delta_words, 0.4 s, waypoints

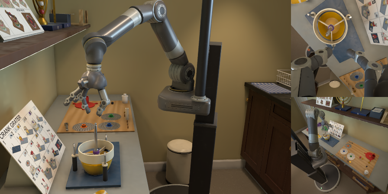R -215 394 1121, -4 100 1, -90 -4 44, 35, tips 0 -30 175, 30 124 157, 0 28 178, -30 124 157. Base. Camera 672, 1 28 96, 100 -3 0

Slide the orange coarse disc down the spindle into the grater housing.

R left 43 down 37 away 128 cw 5 tipright 1 open 1t500500500i500500500m500500500r500500500 B500500500
